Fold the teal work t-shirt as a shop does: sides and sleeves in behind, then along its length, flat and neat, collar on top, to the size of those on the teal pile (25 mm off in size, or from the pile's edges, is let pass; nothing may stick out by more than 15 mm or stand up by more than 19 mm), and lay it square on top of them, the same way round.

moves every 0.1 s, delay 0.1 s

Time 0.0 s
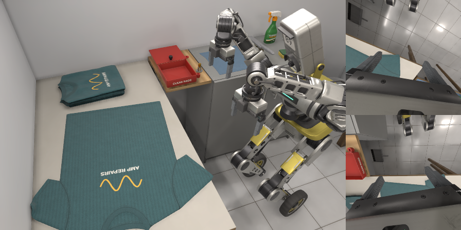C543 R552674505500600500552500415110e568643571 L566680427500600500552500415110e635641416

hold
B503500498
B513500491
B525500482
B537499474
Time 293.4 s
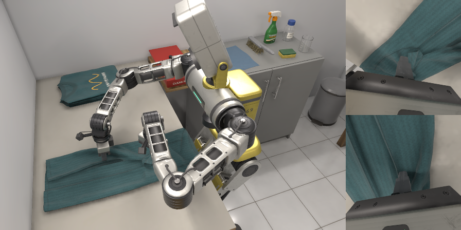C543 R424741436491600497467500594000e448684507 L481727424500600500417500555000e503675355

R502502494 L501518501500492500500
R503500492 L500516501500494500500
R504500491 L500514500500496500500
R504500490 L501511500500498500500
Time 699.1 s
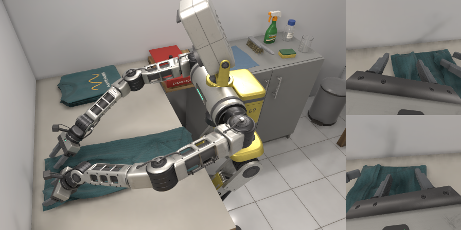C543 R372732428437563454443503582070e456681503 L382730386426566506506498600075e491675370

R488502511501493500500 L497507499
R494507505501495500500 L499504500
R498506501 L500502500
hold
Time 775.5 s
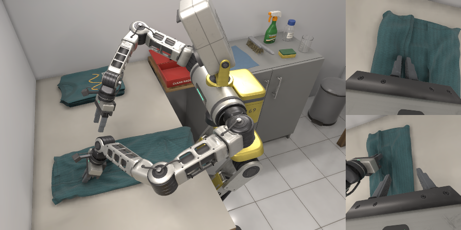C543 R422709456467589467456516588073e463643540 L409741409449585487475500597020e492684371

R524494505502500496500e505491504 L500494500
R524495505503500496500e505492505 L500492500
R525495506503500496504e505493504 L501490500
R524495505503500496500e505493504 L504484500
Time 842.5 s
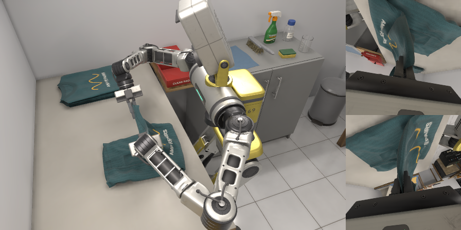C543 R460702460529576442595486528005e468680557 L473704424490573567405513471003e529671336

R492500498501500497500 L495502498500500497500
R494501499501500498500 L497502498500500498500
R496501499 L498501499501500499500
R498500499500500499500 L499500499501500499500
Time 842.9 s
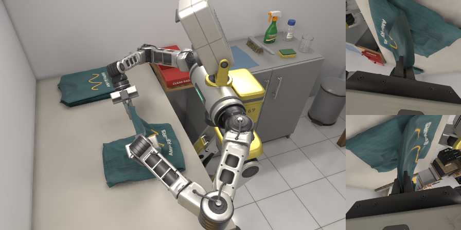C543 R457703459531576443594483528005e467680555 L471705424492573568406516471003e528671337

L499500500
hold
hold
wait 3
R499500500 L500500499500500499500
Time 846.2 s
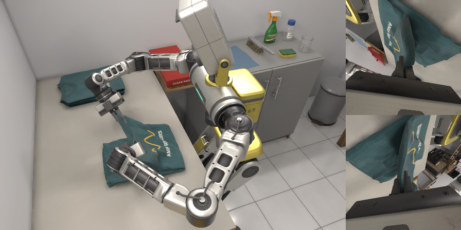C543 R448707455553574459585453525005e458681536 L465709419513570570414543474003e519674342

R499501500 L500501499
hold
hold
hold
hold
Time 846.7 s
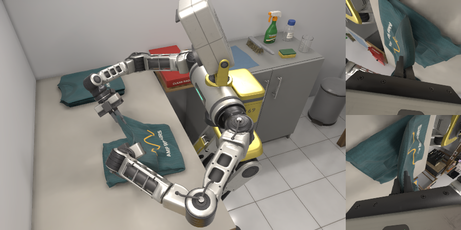C543 R448708455553574460585453526005e458681536 L465709419514570570414544474003e518675342

hold
R499501500 L498500500
R498502500500500499500 L497501499500500499500
R496504499 L495502499
R495505499499501498500 L493503498501500498500
R494507499499501497500 L490505498502500497500
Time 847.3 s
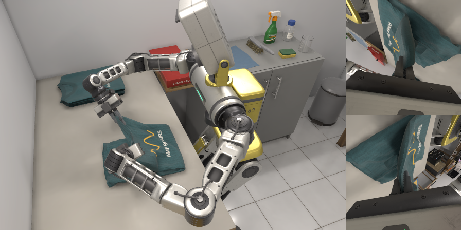C543 R447709454554574459584452526005e457682535 L463710419515569571414545474003e517675343

R493508499499501497500 L489506498502499497500
R493509498499501497500 L490507498502499496500
R493509498499501497500 L490507498502499496500
R494510499499500497500 L490508499501500497500e492501506
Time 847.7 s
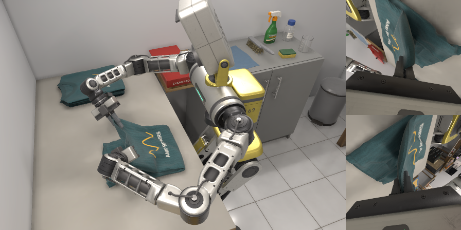C543 R444712454557570457582449525005e457684533 L459713418517566573417550475003e513678346

R494510499500501497500 L491509499501500497500
R495509499500501497500 L492508499502500497500
R496507499 L494507499502499497500
R497505499500500499500 L496505499
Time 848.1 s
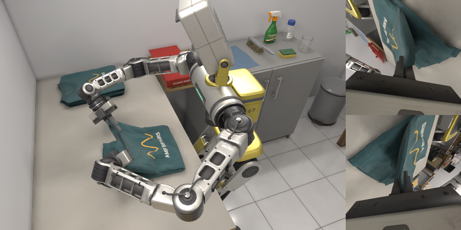C543 R441717453560567456580445525005e457686530 L455716417520563575420554476003e510679348

R498503500500500499500 L497503499500500499500
L499501500500500499500
hold
hold
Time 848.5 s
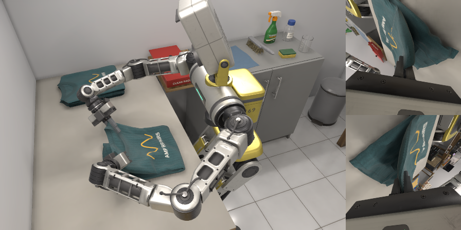C543 R441718453560566456579444525005e457686529 L454718417521563575421556475003e509679349

hold
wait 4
R499501500500501499500 L499501500
R498503499 L498503499501500499500
R497506499500500498500 L496506499501500498500
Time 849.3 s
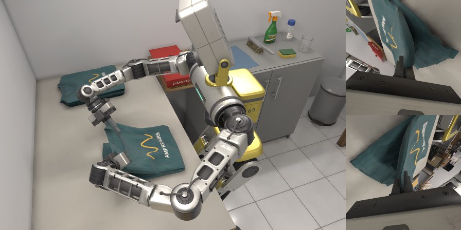C543 R440718453560566455579444524005e457687529 L453718417521562575421556476003e509680349

R496508499500500497500 L494507499501500497500
R495509499500500497500 L494509499501500497500
R494511499500501497500 L494511499502499497500
R494512499500501497500 L494511499502499497500
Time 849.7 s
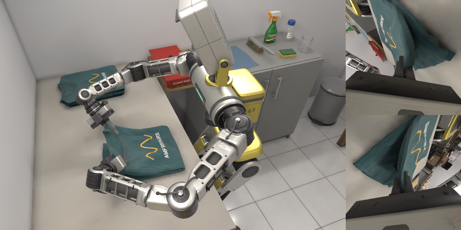C543 R438722453563563455577440524005e457688526 L451722417523560577424560476003e506682352

R495511499500501496500 L494511499501500497500
R496510499 L495510499501500497500
R497509499501500498500 L496510499
R497507500501500498500 L497507500500500499500
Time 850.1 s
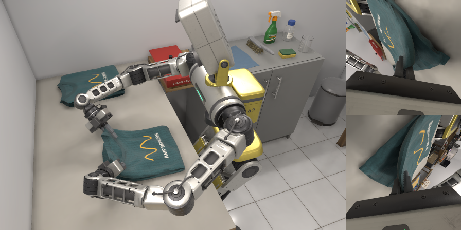C543 R436727452566560455574437523005e457690521 L448727416525557578426563477003e504685355

R498504500 L498504500500500499500
L499502500500500499500
hold
hold
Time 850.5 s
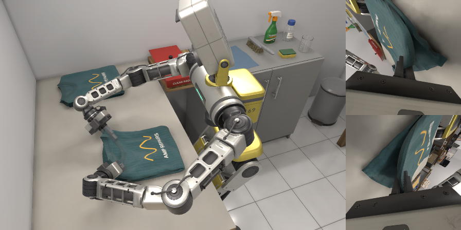C543 R436728452566560455573436523005e457690520 L448728416526557578427564477003e503686356

R500500500
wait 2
R499501500500500499500 L499501500500500499500
R498503499500501498500 L499503500501500498500
R498506499500501497500 L498506500501500497500
R498508499500500497500 L498508499501500497500
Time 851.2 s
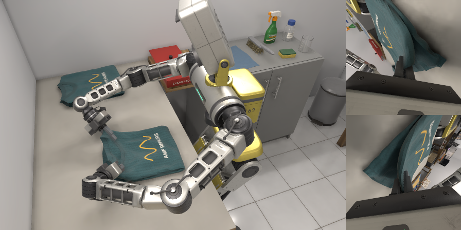C543 R435729452567558454572434522005e457691518 L447729416527556578428566478003e502686358

R498509499501500496500 L498509500501500497500
R498509499501500496500 L497509500501500496500
R498509499501501497500 L497508500501500496500
R498508499501500497500 L498508500501500497500
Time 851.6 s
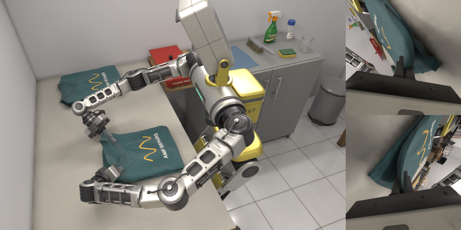C543 R434733452570555454568430521005e457692513 L446733416530553579432570479003e499689362

R499505500501500497500 L499506500501500498500
R499503499
L500501500500500499500
R500500500
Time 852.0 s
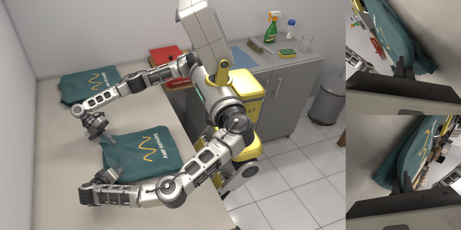C543 R434735451572553455566428520005e457692508 L446735416531552580433572480003e498690364

hold
hold
hold
hold
L500500500
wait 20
R501499501500500500507 L501499501500500500510
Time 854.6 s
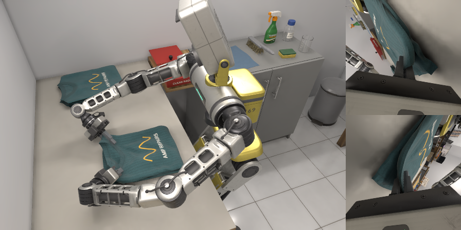C543 R434735451572553455566428520005e457692509 L446735416531552580433572479003e498690364

R503497501500500500520 L503497501500500500521
R503496501500500501500 L503496501500500501500e504494493
R503496501499500501500 L503495501500500502500
R502497501499500501500
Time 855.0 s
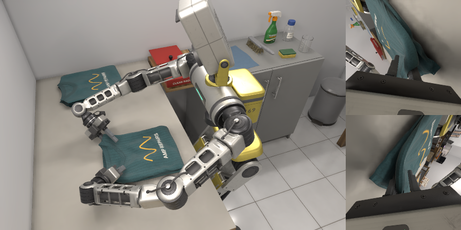C543 R435733452571554455567429521025e457692513 L447733416530552580432571479024e500688361

hold
R499500500500500501500 L499500500500500501500
R497500500500500502500 L497499499499500502500
R494499499499500503500 L495499497498500503500
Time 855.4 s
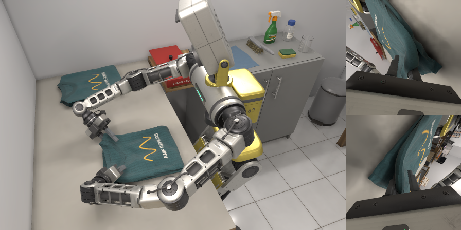C543 R435733452570555454569430521025e457692514 L447733416530553579431569479024e500688361

R492499499498500505503e498493501 L493499495498500505503
R491499499498500506500 L492499495498500506500
R489498499498500507500 L491499494498500507500
R489498498498500507500 L491499494498500507500
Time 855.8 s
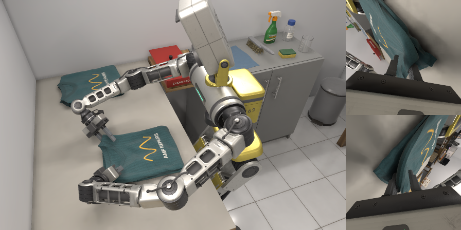C543 R431732452565560453574437523028e456689514 L443732414525558577425562477027e500686361

R489499498498500507500 L491498494498500507500
R490499499498500507500 L491499494498500507500
R491499499498500507500 L492499495498500506500
R493500499498500505500 L495499497498500505500
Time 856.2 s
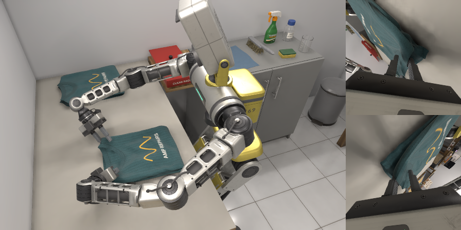C543 R426732451558565451581446525028e456688514 L439732411519563576419554475027e500685360

R496500499 L497500498499500503500
R498500499500500501500
hold
hold
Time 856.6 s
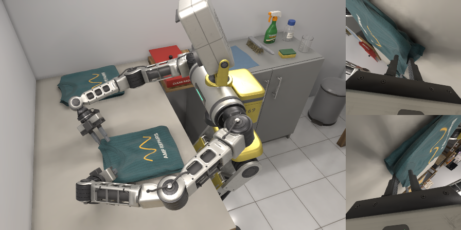C543 R425732451557566451582449525028e456688514 L439732411517564575418551475027e500685360

hold
R499500501500500501500 L499500499500500501500
R498500501499500502500 L498500498499500502500
R495499501499500503500 L497499496498500503500
R493499501500499505500 L495498494497501504500
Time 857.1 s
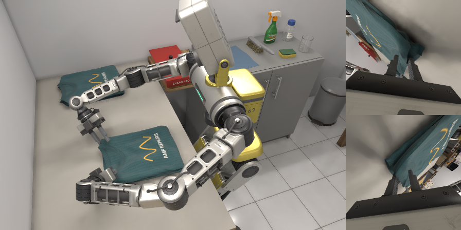C543 R424732451555567450583450526028e456687515 L438732410516565575417549474027e500684359

R490498502500499507500 L494498491496501506500
R488497504500499509500 L493497490495501507500
R487494506501499511500 L493494488493502508500
R487492506501498511500 L494492487492502509500
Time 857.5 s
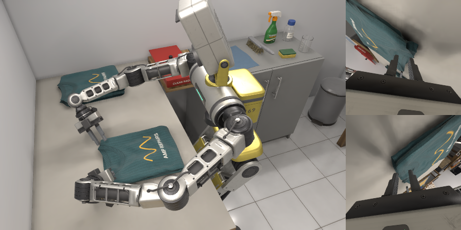C543 R420731452548573451588461527028e455685517 L435730406510571570412540473027e500682358

R488489507501498511500 L496489486492502509500
R490486508502498512500 L498487487492502508500
R494484509503499511500 L500484490492501508500e509484488
R496483509503499510500 L503483492492501507500e509482488
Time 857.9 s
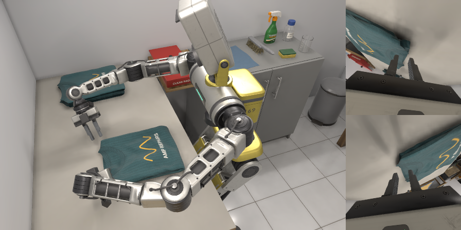C543 R415725456535582455593476529028e455681523 L434725401502580560407524472027e504676353

R498482508502499509500e500488517 L504482492493501506500
R500482507502499508500e501488516 L504482494493501505500
R501481506502499507500e501489513 L505482495494500504500
R502482506502500507500e501489513 L506482497495500504500
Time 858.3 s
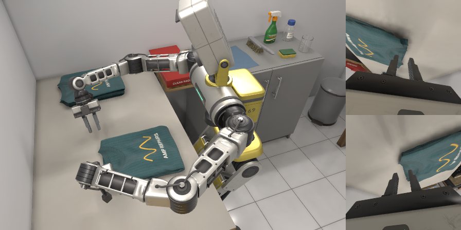C543 R414717459525587458595487529028e455676530 L435717398495586551405512471027e508669349

R502484506502500506500 L505483497495501503500
R502486505502500505500 L504485498495501503500
R502489503502500503500 L504489499497500502500
R502491503501499502500 L504491499498500501500
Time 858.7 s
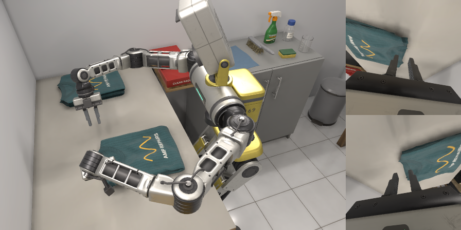C543 R415711461517591461596495529028e456672534 L438710397491589545405505471027e510665347

R502494502501499502500 L502494499498500501500
R501496501 L501496500
hold
hold
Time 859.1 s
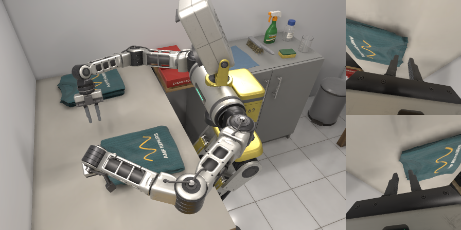C543 R416708462515591462595497530028e456671535 L438708396490590543405503470027e511664346

hold
R503498501501500501500 L503498501499500500500
R507495502502500502491 L507495502497500500492
R513491505504500503500 L514491503494500500500
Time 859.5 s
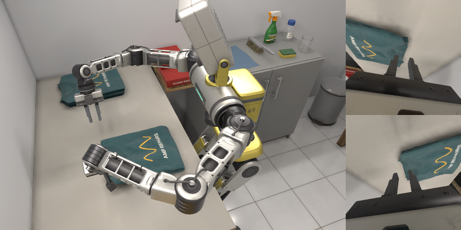C543 R417707462514592464595498530019e456671536 L440707397490591541405503470019e512663346

R519488507506500504493 L520488505491500499492
R524486508507500505500 L524487508490500499500
R526487509507500505496 L527487509489500500497
R528489510508500505500 L529489510489500500500
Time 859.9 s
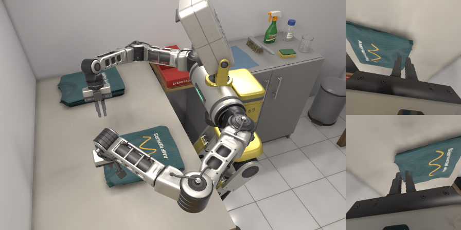C543 R427702466507596473596502530005e458667541 L450701400490596527405498470006e515658344

R529491509507500505495 L529491510490500500494
R527493508506500505500e505490510 L526493510492500500500e505487499
R524494507505500504500 L523494510493500500500
R518496505504500503500 L517496507495500500500
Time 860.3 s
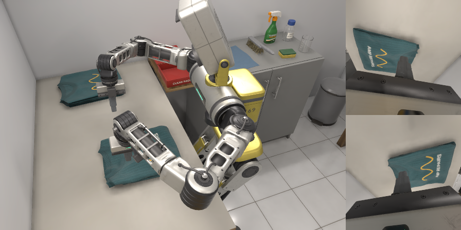C543 R439698469499598482595506530000e460663546 L462698404489598514405494470000e517653344

R511499503 L510499505497500500500
R504500501501500500500 L504500502
hold
R500500500
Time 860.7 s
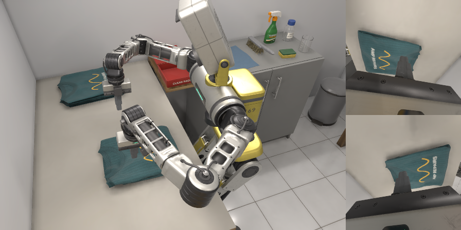C543 R442698470498599485595507530000e460663546 L465698405489599511405493470000e517652344

R500500500500500500500 L500500500
R502500500 L501501501500500500510
R509503501500500501500 L503504506500500500509
R517506503499500502500 L506509512500500500524
R526510504499500503500 L509514520
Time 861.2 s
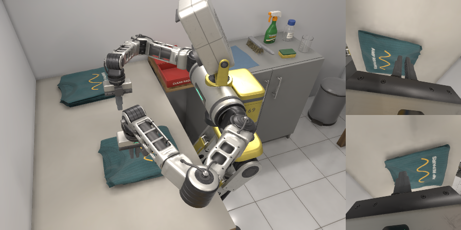C543 R445699471496599485595508530000e461663548 L466699407489599511405493470008e516652345

R531512504499500504500 L510517524500500500525
R528511503499500503500 L508515521
R521508502499500502500 L505511517
R511504500 L502506509
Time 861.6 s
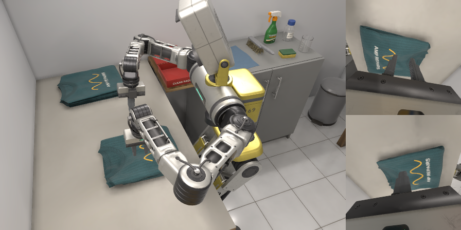C543 R457703472491598483595513529000e463665552 L469705416489599511405493470033e511654348

R504501500
L500500500
hold
hold
L499502501
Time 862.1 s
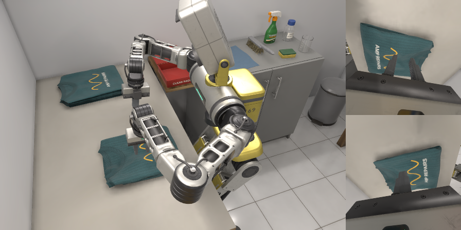C543 R459704472491598483595514529000e464665552 L470706418489599511405493470033e510654348

L499504503500500499500
L499508507499500498500
L499513510498500498500
L499519512497500497500e485501513
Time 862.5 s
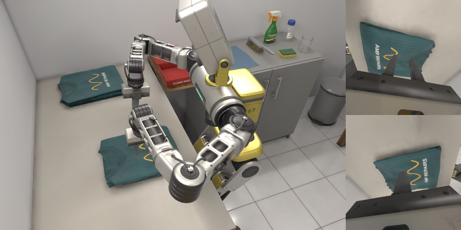C543 R459704472491598483595514529000e464665552 L469709420491599510405494470033e507655351

L499523514497500497500
L498526514496500497500
L499529513496500497500
L499530511497500497500
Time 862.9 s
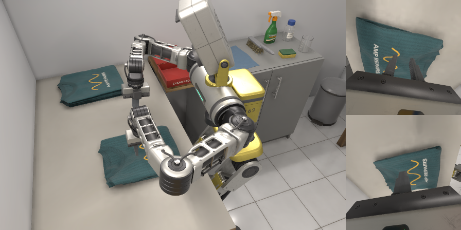C543 R459704472491598483595514529000e463665552 L469720426496600504404497471033e499658358

L499530509498500497500
L500530506498500498500
L500528504
L500524502499500500500
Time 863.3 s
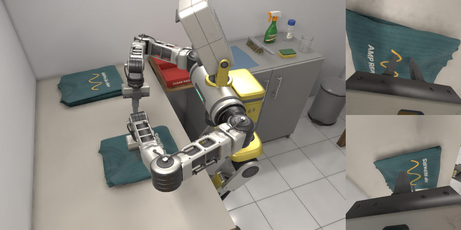C543 R459704472491598483595514529000e463665552 L469733429500600501404500471033e494665363

L500519501
L500513500
L500507500e499499501
Re500498501 Le498497501
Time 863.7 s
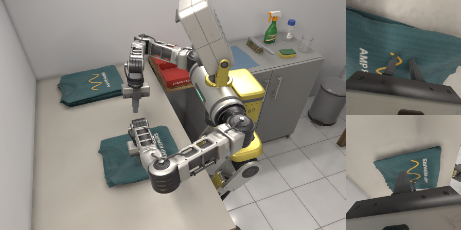C543 R459704472491598483595514529000e463665552 L469740430499600500404499471033e494668364

L500502500
hold
hold
hold
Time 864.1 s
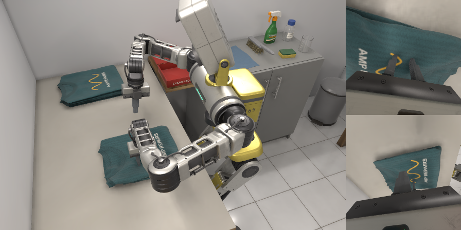C543 R459704472491598483595514529000e464665552 L468741430499600500404499471033e494667364

L500498500
L500494500
L500487499
L500479499501500500500
L501471497501500501500
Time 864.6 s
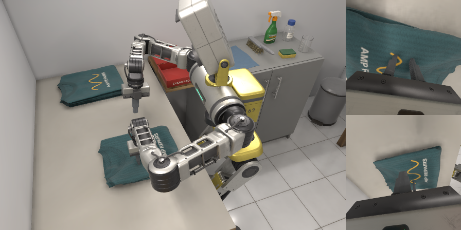C543 R459704472491598483595514529000e464665552 L468736429499600500404499471033e494665363

L501466495502500502500
L501464492503500502500
L501464489503500503500
L501466486504500503500
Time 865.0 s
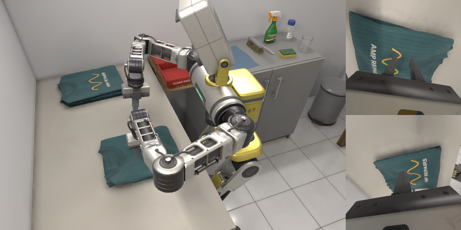C543 R459704472491598483595514529000e464665552 L469721427496600504404498471033e500658357

L501469485504500504500
L501475485503500504500e520489483
L502482486503500503500e519492485
L502489489
